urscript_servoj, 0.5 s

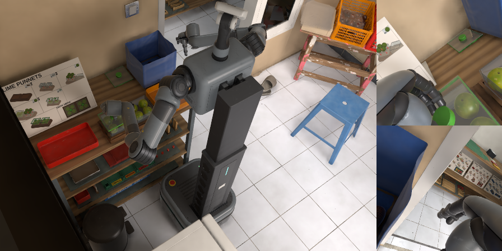R joints 35 56 -63 105 25 -67 83, 573 -206 138, -8 3 -100, 96 -28 -9, 96, tips 17 -13 122, 29 104 124, 6 107 125, -13 40 67. L joints -42 56 -1 128 32 -39 27, 357 385 123, -3 -7 -100, -100 3 3, 29, tips 17 -24 123, 26 -70 125, 6 -68 125, -14 -43 56. Torso joints 863. Base. Camera -754 814 1726, 43 -37 -82, -57 -82 7
servoj([0.6166, 0.9707, -1.1045, 1.8355, 0.4324, -1.1734, 1.4455]) # right
rq_move(0) # right
set_thumb([0.017, -0.013, 0.122]) # right
set_index([0.029, 0.104, 0.124]) # right
set_middle([0.006, 0.107, 0.125]) # right
set_ring([-0.013, 0.040, 0.067]) # right
servoj([-0.7367, 0.9840, -0.0169, 2.2305, 0.5560, -0.6749, 0.4710]) # left
rq_move(179) # left
set_thumb([0.017, -0.024, 0.123]) # left
set_index([0.026, -0.070, 0.125]) # left
set_middle([0.006, -0.068, 0.125]) # left
set_ring([-0.014, -0.043, 0.056]) # left
set_torso([0.863])
set_base([0.000, 0.000, 0.0000])

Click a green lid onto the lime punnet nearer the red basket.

servoj([0.6157, 0.9720, -1.1042, 1.8376, 0.4319, -1.1737, 1.4461]) # right
set_thumb([0.017, -0.012, 0.122]) # right
set_index([0.029, 0.106, 0.124]) # right
set_middle([0.006, 0.106, 0.125]) # right
servoj([-0.7657, 0.9423, -0.0359, 2.2438, 0.4996, -0.6580, 0.4691]) # left
rq_move(220) # left
set_thumb([0.018, -0.036, 0.121]) # left
set_index([0.025, -0.062, 0.123]) # left
set_middle([0.006, -0.064, 0.123]) # left
set_ring([-0.013, -0.043, 0.056]) # left
set_base([0.000, 0.000, -0.0003])
